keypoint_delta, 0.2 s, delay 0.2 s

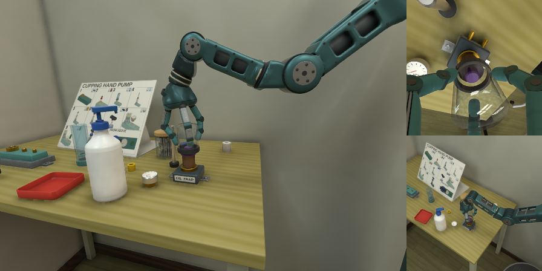R -48 141 519, 17 98 -6, 95 -17 -27, 55, tips 0 -35 152, 32 18 152, -31 18 152. Base. Camera 261, 0 24 97, 100 2 0

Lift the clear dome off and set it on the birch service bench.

R518471465516497497489501507t500518494i478488491m521488492 B500500500
